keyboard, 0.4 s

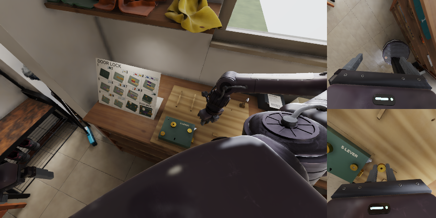R 231 602 323, 0 100 0, 92 0 39, 24. L -409 433 14, 0 100 0, 86 0 50, 110. Base. Head -30 56. Camera 697, 0 83 56, 100 0 0

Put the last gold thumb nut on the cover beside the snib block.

R> a44 r2 w9 q33 x11
